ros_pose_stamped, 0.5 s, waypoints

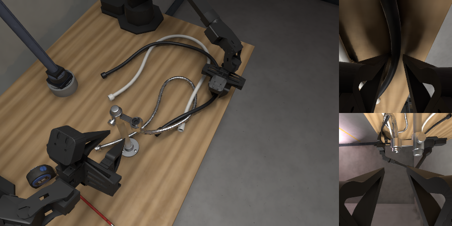R 410 -177 304, 4 92 -38, -100 4 -3, 38. L 535 228 14, -2 -22 -98, 100 -1 -1, 25. Camera 602 -308 781, -21 44 -87, 89 46 1
right_pose: {position: {x: 0.4096, y: -0.1770, z: 0.3045}, orientation: {x: -0.582, y: 0.592, z: 0.379, w: 0.409}}
right_gripper: {position: 0.0377}
left_pose: {position: {x: 0.5350, y: 0.2276, z: 0.0140}, orientation: {x: 0.706, y: 0.700, z: -0.083, w: 0.073}}
left_gripper: {position: 0.0245}

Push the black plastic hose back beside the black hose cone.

right_pose: {position: {x: 0.4096, y: -0.1771, z: 0.3046}, orientation: {x: -0.582, y: 0.592, z: 0.379, w: 0.409}}
right_gripper: {position: 0.0375}
left_pose: {position: {x: 0.5167, y: 0.2101, z: 0.0684}, orientation: {x: 0.638, y: 0.758, z: -0.077, w: 0.115}}
left_gripper: {position: 0.0271}
